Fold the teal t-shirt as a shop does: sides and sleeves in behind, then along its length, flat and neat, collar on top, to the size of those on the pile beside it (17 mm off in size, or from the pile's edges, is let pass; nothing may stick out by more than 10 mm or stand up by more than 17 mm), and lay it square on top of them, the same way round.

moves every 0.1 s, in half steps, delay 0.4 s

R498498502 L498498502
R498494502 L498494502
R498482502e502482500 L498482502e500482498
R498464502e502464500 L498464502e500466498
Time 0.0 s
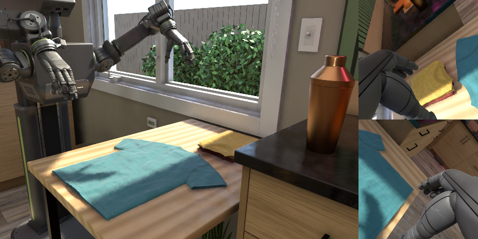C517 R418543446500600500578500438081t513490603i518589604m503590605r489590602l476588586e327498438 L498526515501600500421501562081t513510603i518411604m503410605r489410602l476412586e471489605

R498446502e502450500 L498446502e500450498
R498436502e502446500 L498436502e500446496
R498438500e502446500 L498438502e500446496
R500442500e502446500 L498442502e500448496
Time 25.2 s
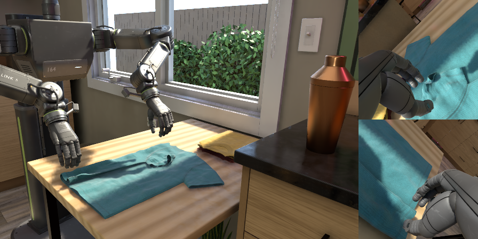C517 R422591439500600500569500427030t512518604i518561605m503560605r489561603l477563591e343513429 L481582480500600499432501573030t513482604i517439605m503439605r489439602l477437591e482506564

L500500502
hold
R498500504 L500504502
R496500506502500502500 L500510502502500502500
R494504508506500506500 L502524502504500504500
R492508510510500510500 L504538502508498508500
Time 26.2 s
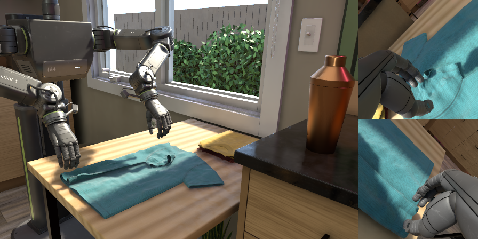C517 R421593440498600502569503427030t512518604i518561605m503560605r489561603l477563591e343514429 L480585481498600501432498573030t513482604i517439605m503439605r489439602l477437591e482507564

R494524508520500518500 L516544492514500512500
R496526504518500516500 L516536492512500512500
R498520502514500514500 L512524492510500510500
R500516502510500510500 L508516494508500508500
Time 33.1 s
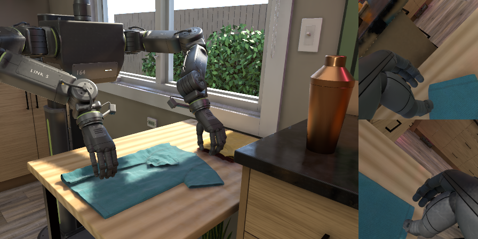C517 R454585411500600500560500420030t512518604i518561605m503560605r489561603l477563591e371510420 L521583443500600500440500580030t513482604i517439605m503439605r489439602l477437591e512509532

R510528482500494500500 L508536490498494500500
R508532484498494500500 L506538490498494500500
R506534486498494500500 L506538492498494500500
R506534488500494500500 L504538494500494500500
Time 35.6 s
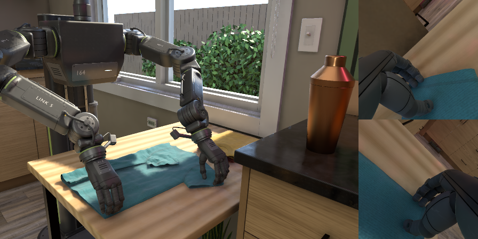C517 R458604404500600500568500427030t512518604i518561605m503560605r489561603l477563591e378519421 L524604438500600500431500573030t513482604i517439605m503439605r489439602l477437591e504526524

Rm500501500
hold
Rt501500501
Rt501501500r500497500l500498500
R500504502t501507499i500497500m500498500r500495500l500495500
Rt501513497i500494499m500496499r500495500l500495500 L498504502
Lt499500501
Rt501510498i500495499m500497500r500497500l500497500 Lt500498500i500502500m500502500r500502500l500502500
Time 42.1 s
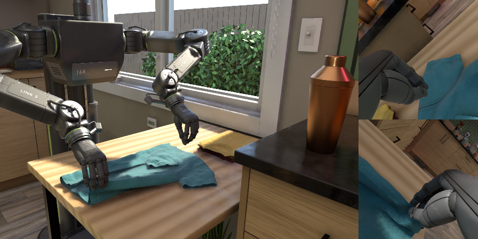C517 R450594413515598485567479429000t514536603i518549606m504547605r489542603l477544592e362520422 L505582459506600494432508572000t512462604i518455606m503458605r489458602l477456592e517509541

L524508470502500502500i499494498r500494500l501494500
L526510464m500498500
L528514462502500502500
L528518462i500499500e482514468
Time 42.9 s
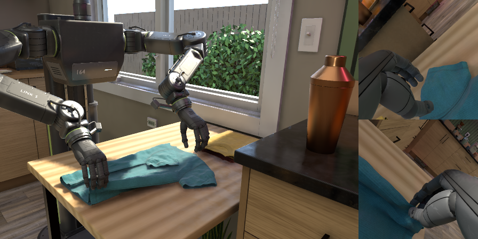C517 R450594413515598485567479429000t514536603i518549606m504547605r489542603l477544592e362520422 L511584450504600496432506573033t512483604i517438605m503438605r489437602l477436592e515512537

L516536476500500502500
L514536482502500502500
L510538486502500502500
L508536492
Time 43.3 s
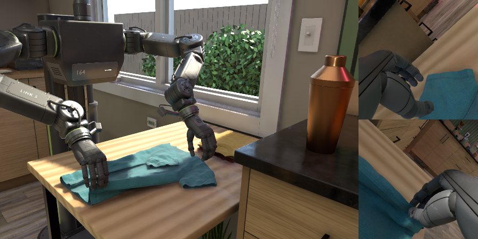C517 R450595413515598485567479429000t514536603i518549606m504547605r489542603l477544592e362520422 L515589444503600498431504573034t512484604i517437605m503437605r489437602l477435592e512515531

L504534496
L502530498500500500500
L500526500e486514488
L500518500502500502500
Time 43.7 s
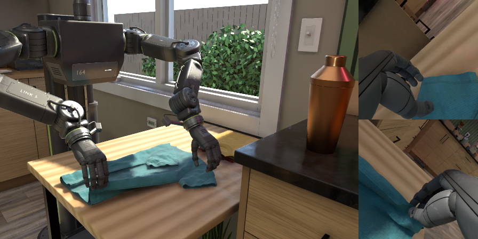C517 R450594413515598485567479429000t514536603i518549606m504547605r489542603l477544592e362520422 L518595440501600499432502573034t512484604i517438605m503437605r489437602l477435592e508520527

L500512502
hold
hold
hold
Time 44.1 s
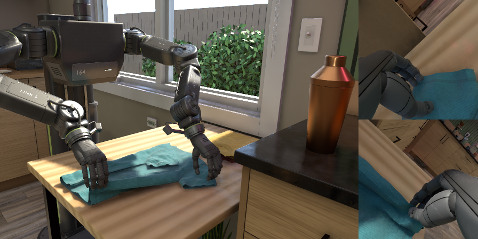C517 R450594413515598485567479429000t514536603i518549606m504547605r489542603l477544592e362520422 L519601439501600499432501573034t512484604i517438605m503437605r489437602l477435592e506524525

hold
L500500502
L500502502
L500504504
L500504504
L500504504
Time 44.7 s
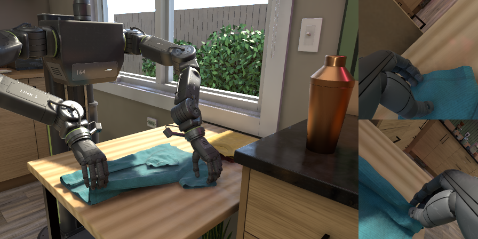C517 R450595413515598485567479429000t514536603i518549606m504547605r489542603l477544592e362520422 L519603439500600500432500573034t512484604i517438605m503437605r489437602l477435592e505525524

L500504502
L498506502
hold
hold
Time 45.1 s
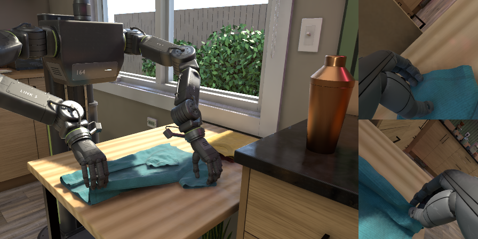C517 R450595413515598485567479429000t514536603i518549606m504547605r489542603l477544592e362520422 L519604439500600500432500573034t512484604i517438605m503437605r489437602l477435592e505526524

hold
L500504504500500500500t501500500
Li501499501
Lm500499501
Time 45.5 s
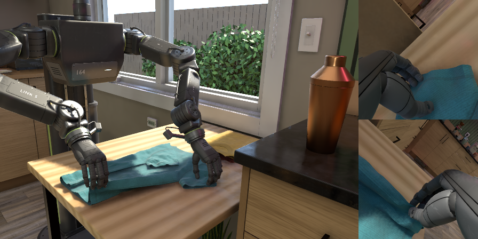C517 R449594413515598485567479429000t514536603i518549606m504547605r489542603l477544592e362520422 L519604439500600500432500573034t512484604i517438605m503438605r489437602l477435592e504526524

Lt500498500i500500501m500501500r500502500
L498506504t501491499i500504499m500502500r500506500l500505500
L496504506t502479495i500511498m500505499r500506500l500506500
L494504508t503468488i500518495m500509498r500505500l500506500
Lt504467484i499519494m500511497r500504500l500505500
L496502508t502479489i499514495m500509498r500505500l500505500
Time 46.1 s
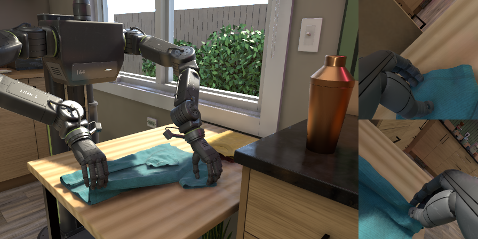C517 R449594413515598485567479429000t514536603i518549606m504547605r489542603l477544592e362520422 L519604439500600500431501573033t513483604i518438606m503438605r489438602l477435592e504526524

L496502508t502486493m500506499r500505500l500505500
L496502510t502487494i500513496m500505499r500505500l500505500
L494504508i500514496r500504500
L494504508t502486493i500516495m501506499r500504500l500504500
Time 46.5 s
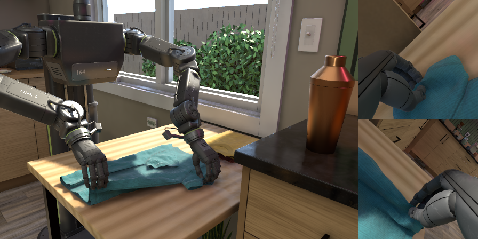C517 R450595413515598485567479429000t514536603i518549606m504547605r489542603l477544592e362520422 L518604439500600500432500573000t514460598i517449603m503447603r489444602l477443592e505526524

L494504508t502484492
L494506508t502481489i499518493m501507498r500503500l500503500
L494506508t502480488i498519492m500508497l500503500
L494506508t502479487i497520492r500502500
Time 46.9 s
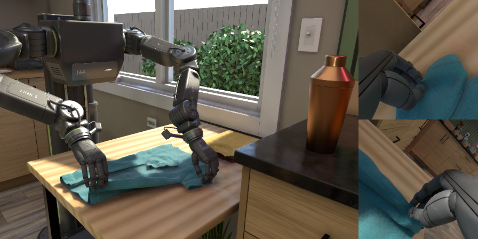C517 R450594413515598485567479429000t514536603i518549606m504547605r489542603l477544592e362520422 L518604440500600500431501573000t514460599i518448604m503450603r489450603l477448592e505526525

L494504510t503478486m500508496
L494504510i496520492m500508497r500502500
L494504508t503478486m500509497r500503500l500502500
hold
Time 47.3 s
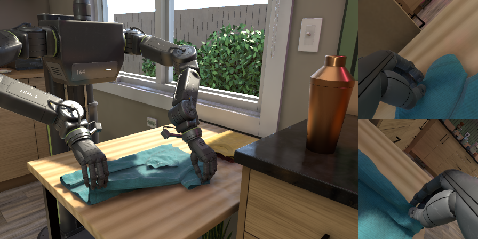C517 R450594413515598485567479429000t514536603i518549606m504547605r489542603l477544592e362520422 L517604441500600499431501573000t515459600i520449605m504451604r489453603l477452592e506526525

Lt505478486i496520491
Ll500502499
Lt506477485m502510495r500501499
L500506506i497521490
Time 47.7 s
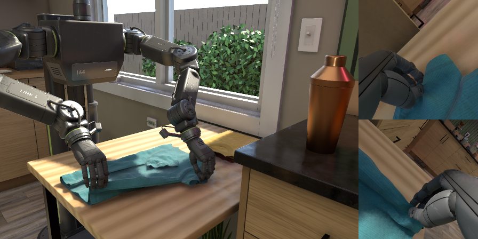C517 R449594413515598485567479429000t514536603i518549606m504547605r489542603l477544592e362520422 L516604441500600499432501573000t511457599i519451605m502452604r489455603l477454592e506525526

Lt506477485m502511495r500501500
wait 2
R502494500
R504492500
R504492500498500500500 L502502506
L502496506
L502490506i497522490
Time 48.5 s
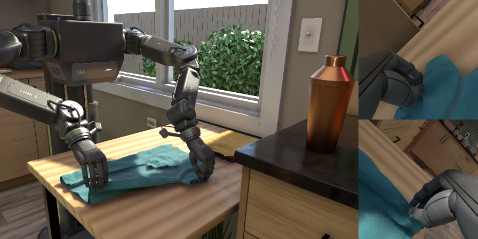C517 R449594413515598485567479429000t514536603i518549606m504547605r489542603l477544592e362520422 L516604441500600500432501573000t511457600i519451605m503452605r489457603l477456591e506525526

L500484506r500501500
L498478508l500501500
L498474508498500498500t506476484
L498470510m501512494
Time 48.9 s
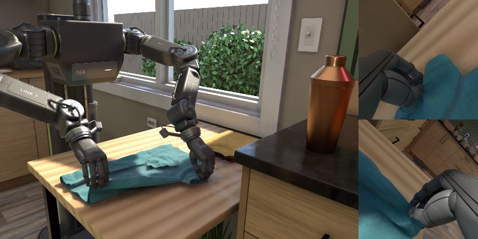C517 R450594412515598484567479429000t514536603i518549606m504547605r489542603l477544592e362520422 L516604442500600500432500573000t511457600i519451605m503452605r489457603l477456591e507525527

L498466512498500498500
L496464514498500498500i498523489r500501500
L494464518
L490462520498500498500e514472516
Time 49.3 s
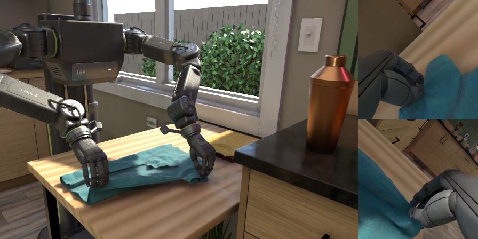C517 R450594412515598484567478429000t514536603i518549606m504547605r489542603l477544592e362520422 L516601442500600500431500573000t511458600i518451606m503452605r489458603l476457591e508523528

L486462524498500498500t507475484e514470516
L484462528498500498500
L482464532498500498500
L480466534498500498500
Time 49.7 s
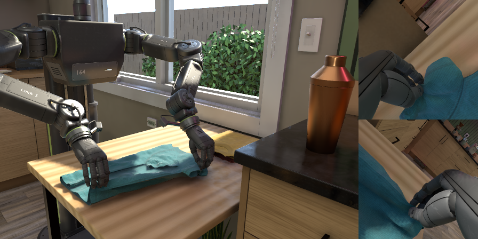C517 R450594412515598484567478429000t514536603i518549606m504547605r489542603l477544592e362520422 L515595444502600498431502573000t510458600i518451606m501452605r489459603l476457591e511520530

L476470536498500498500t507475483l500501500
L474474540496500498500
L472478542
R498498504 L470484542498500498500
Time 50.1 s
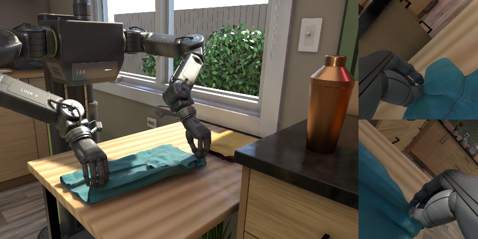C517 R450594412515598484567478429000t514536603i518549606m504547605r489542603l477544592e362520422 L513589448503600497432504573000t510457600i518451606m501452605r489459603l476457591e513514534

R496498506498500500500m500495498 L468488540498500498500e508488516
R492498510496500498500 L466494540498500496500
R490498514494500496500 L466498540
R488500516494500494500 L466506538498500498500
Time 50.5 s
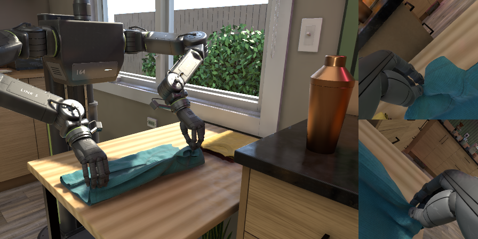C517 R450594412515598484567478429000t514536603i518549606m504547605r489542603l477544592e362520422 L509584455505600495431507573000t510457600i518451606m501452605r489459603l476458591e516512539

R486502516494500494500 L468510538498500498500
R486504516494500494500 L470514534498500498500
R488504514494500494500 L472516532498500498500
R490506514494500494500 L474518528498500498500
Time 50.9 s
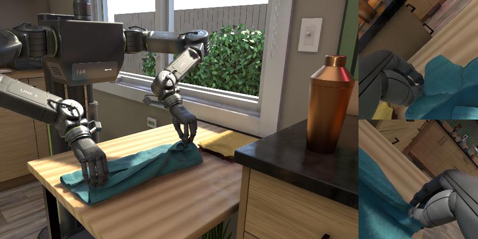C517 R449593413516597483567477429000t514536603i518549606m503547605r489542603l477544592e361521422 L503583461507600493432509572000t510457600i518451606m501452605r489459603l476458591e518510542

R490508512494500494500 L478520526498500498500
R492508512494500494500 L480522524e498514498
R492508510494500494500 L484522522498500498500
R494508508494500496500 L484522518
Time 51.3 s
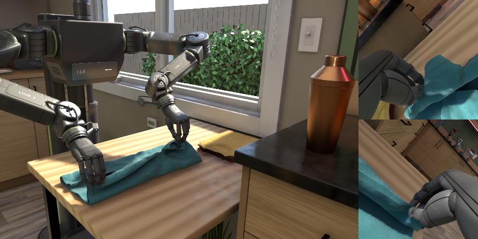C517 R447594416519596479566472430000t514536603i518549606m503547605r489542603l477544592e359522423 L498585467508599492432511572000t510457600i518451606m501452605r489459603l476458591e518513544

R494508508496500496500 L488520514498500498500
R496508506496500498500 L490518512
R496506506496500498500 L492516510
R496506504 L494514510498500500500
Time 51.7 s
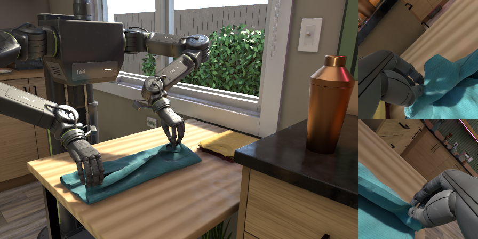C517 R446596417523594476565467431000t514536603i518549606m503547605r489542603l477544592e357524424 L494589471509599491432513572000t510457600i518451606m501452605r489459603l476458591e518515545

R496504504498500498500 L496510508
R498502504 L498508506
L498504504
hold
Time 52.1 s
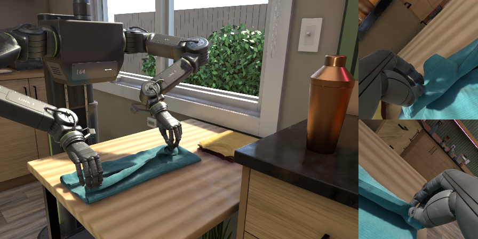C517 R445597418524593474564464432000t514536603i518549606m503547605r489542603l477544592e357526424 L492592472510599490432514572000t510457600i518451606m501452605r489459603l476458591e518518544

hold
hold
hold
hold
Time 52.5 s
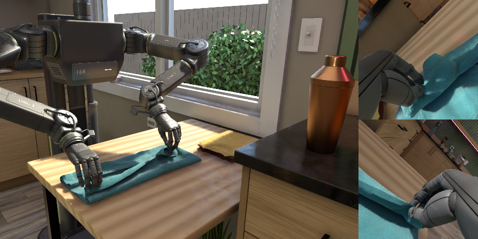C517 R444598418525593473564463432000t514536603i518549606m503547605r489542603l477544592e357527424 L492594473510599489432514572000t510457600i518451606m501452605r489459603l476458591e518520545

L500500500
hold
hold
L500498502
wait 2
R500500502
R500500500 L502500500500500498500
R502500500 L504502498
R502500498 L506502496
R504500498 L508504494
R504500496498500498500 L508504492
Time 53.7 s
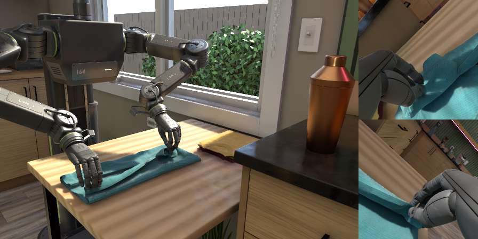C517 R444598418525593473564463432000t514536603i518549606m503547605r489542603l477544592e357527424 L492594473510599489432514572000t510457600i518451606m501452605r489459603l476458591e518520545

R506500496 L508504490
R506502494 L510504490
R506502494 L510504490e498498494
R506502496 L510504492e498496494
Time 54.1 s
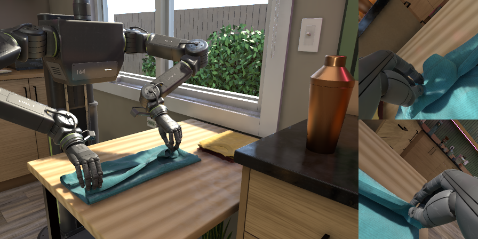C517 R445598418525593473564463432000t514536603i518549606m503547605r489542603l477544592e357527424 L493595472511599490432515572000t510457600i518451606m501452605r489459603l476458591e518520544

R504500496 L508504492
R504500498 L508502494
L506502496
R502500500
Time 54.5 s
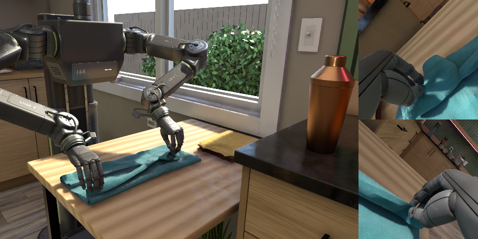C517 R446599416526593472563462433000t514536603i518549606m503547605r489542603l477544592e358527424 L494596470510599490432515572000t510457600i518451606m501452605r489459603l476458591e517521543

L500500500
hold
hold
hold
